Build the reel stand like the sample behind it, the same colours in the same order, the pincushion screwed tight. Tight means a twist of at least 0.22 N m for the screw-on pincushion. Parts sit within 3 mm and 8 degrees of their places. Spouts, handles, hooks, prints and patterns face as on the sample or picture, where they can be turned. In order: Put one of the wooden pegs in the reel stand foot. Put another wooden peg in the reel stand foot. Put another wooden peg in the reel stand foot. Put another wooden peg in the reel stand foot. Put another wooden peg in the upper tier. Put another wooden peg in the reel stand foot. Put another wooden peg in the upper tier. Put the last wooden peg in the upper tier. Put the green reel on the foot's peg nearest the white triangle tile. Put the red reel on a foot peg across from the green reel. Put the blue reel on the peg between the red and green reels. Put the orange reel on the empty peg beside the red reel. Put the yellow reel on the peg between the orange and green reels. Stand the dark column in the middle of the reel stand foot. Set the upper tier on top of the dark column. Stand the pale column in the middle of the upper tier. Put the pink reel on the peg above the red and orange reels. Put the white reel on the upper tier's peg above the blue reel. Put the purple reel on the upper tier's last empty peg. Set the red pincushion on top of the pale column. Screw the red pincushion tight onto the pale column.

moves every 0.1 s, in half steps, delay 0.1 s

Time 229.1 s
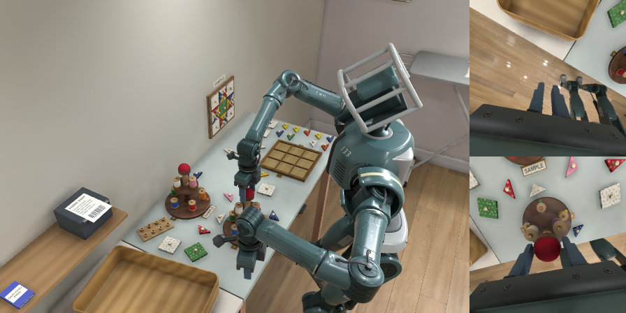C538 R505762530500600501545499589057e542678588 L504749432499600499523501597015e569706397

R498500499500392500500e494518513
R501500498500394500500
R501500498498394499500
R500500500498394499500
R500500500498392499500
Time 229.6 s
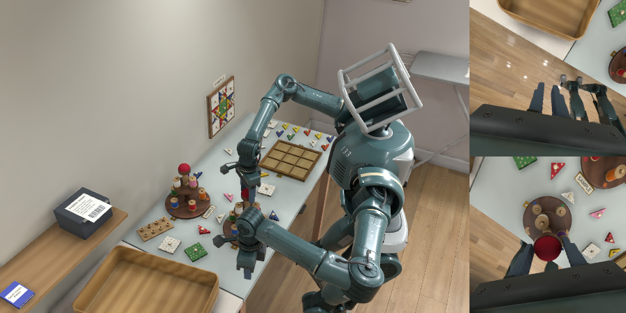C538 R505762530500600501442500581057e540686592 L504749432499600499523501597015e569706397

R500500500500392500500e496514507
R500500500500390500500
R500498500498392499500
R500500500498394499500
R500500500500392500500
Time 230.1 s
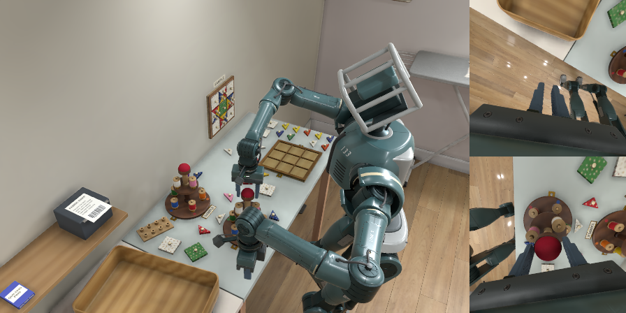C538 R505762530501600501400501497057e538691595 L504749432499600499523501597015e569706397

R500500500500392500500
R500500500500392500500e498512503
R498500499498392499500
R500500500498394499500
R500500500500392500500
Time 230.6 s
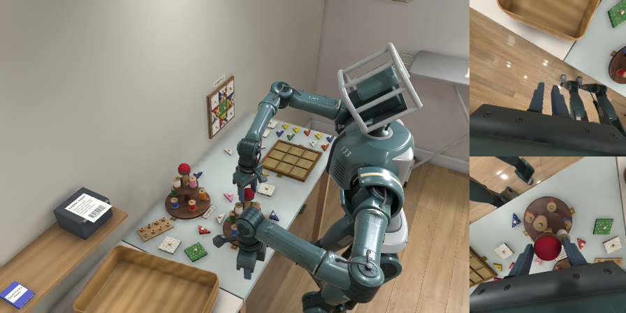C538 R505762530501600501447501415057e538695596 L504749432499600499523501597015e569706397

R500500500500398500500e499506502
R500500500500436500500
R500500500500476500500
hold
R500500500500500500493
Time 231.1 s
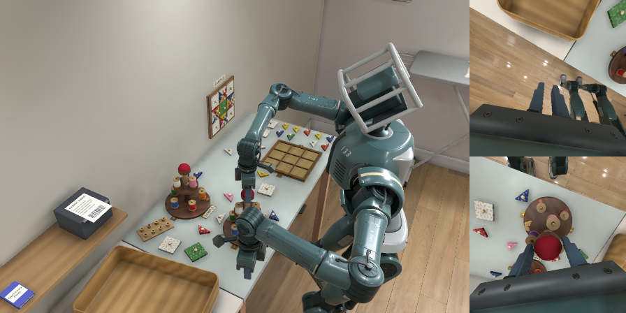C538 R505762530500600501503501400057e537696596 L504749432499600499523501597015e569706397

hold
hold
R500500500500500500493
hold
hold
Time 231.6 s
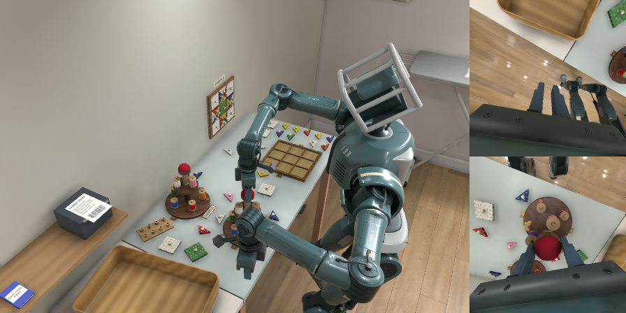C538 R505762530500600500503500400049e537696596 L504749432499600499523501597015e569706397

R500500500500508500500
R500500500500544500500
R500500500500584500500
R500502500500604500500
R500502500502606501500
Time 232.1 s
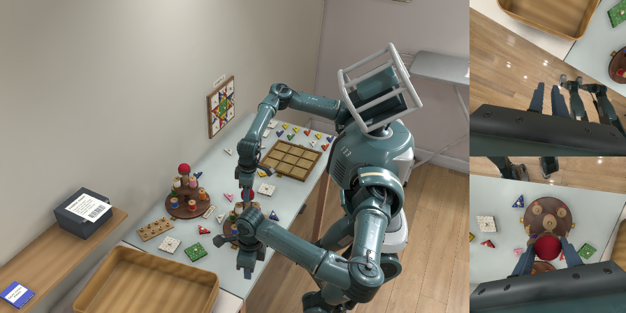C538 R505762530500600500463500407049e538695596 L504749432499600499523501597015e569706397

R500502500503608499500
R500502500501608498500e504482493
R500502500500608500500
R500502500502608501500
R500502500503608499500
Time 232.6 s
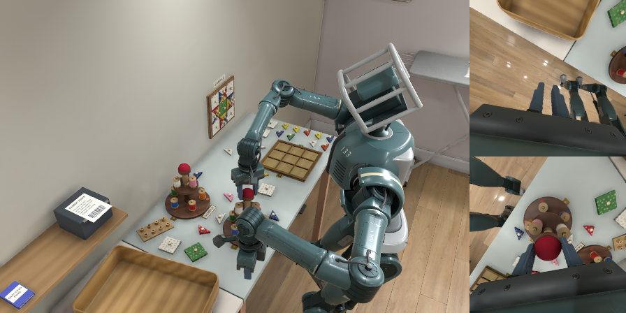C538 R505762530500600500405500469049e539691595 L504749432499600499523501597015e569706397

R500502500500608500500
R500502500500608500500
R500502500500608500500e505478489
R500502500502608501500
R500502500503608499500
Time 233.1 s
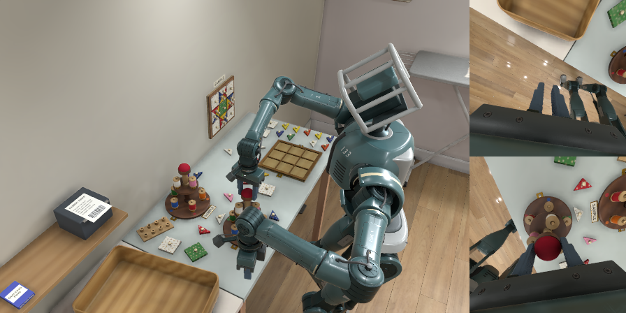C538 R505762530500600500428500569049e540685592 L504748432499600499523501597015e569706397

R499502502503608499500
R499502502502608501500
R499502502502606501500
R499502502502608501500e510474480
R499502502503608499500
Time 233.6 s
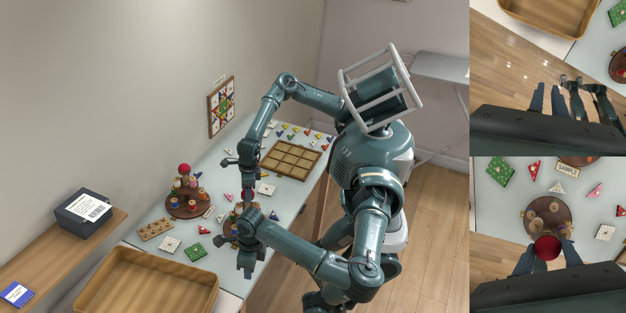C538 R505762530501600500508500600049e541682590 L504749432499600499523501597015e569706397

R499502502503606499500
R499504502504608500500
R499504502504608500500
R499504502503608499500
R501504503503608499500
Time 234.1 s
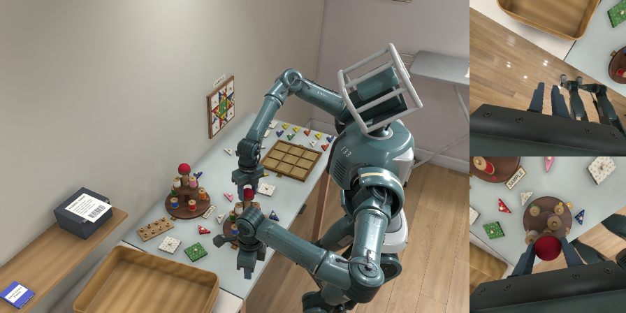C538 R505762530500600500588500548049e544675585 L504749432499600499523501597015e569706397

R501504503503608499500
R501504503503602499500
R501504503501564498500
hold
hold
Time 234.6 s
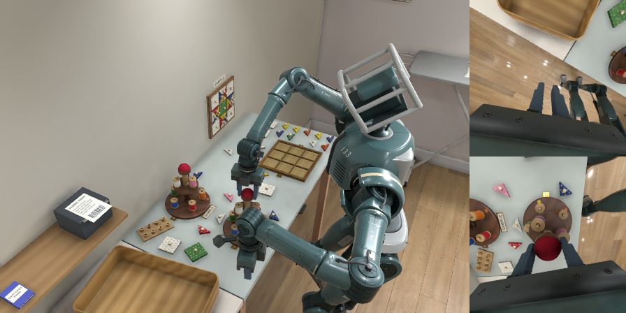C538 R505762530500600500594500465049e547670579 L504749432499600499523501597015e569706397

R501504503501500498500
hold
hold
R501504503501498498510
R501504503501498498508
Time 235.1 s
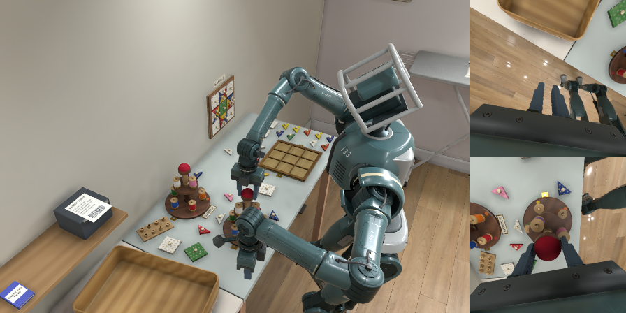C538 R505762530500600500593500463050e547670579 L504749432499600499523501597015e569706397

hold
hold
R501498498500492500500
R500498500500454500500
R500500500500414500500
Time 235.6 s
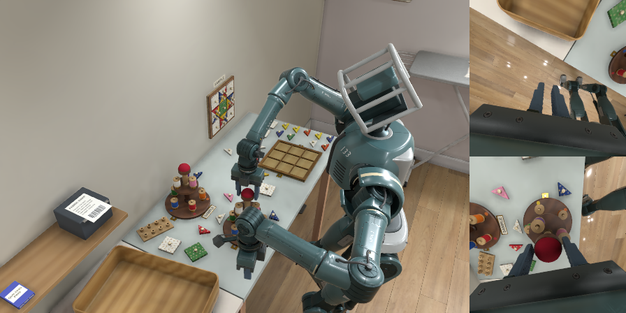C538 R505763530501600501594500465057e547670579 L504749432499600499523501597015e569706397

R498500499498394499500
R500500500498392499500
R500500500498390499500
R500500500498390499500e488520519
R498500499500390500500
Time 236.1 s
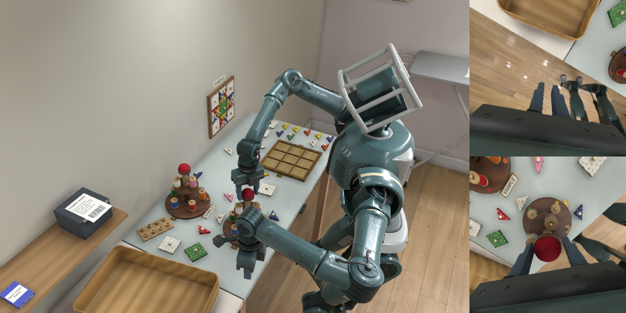C538 R505763530501600501585499552057e544676585 L504749432499600499523501597015e569706397

R498500499499388502500
R500500500498390499500
R502500501498392499500
R500500500498388499500
R500500500500390500500
